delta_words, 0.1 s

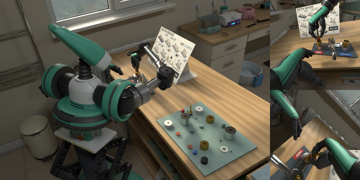R -70 816 1420, -1 100 0, -50 0 86, 16, tips 15 30 124, 23 59 125, 7 62 125, -10 43 56, -22 42 51. L -219 853 1363, 36 89 -29, -70 5 -72, 96, tips 15 12 123, 21 -106 124, 4 -106 125, -13 -107 122, -28 -104 102. Base. Camera 927, -6 58 81, 100 10 0

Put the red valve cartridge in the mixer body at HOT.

R down 2 near 1 tipaway 1 tipright 1 close 15t501510497i499495498m499496498r500500500l500500500 L right 0 B500500500
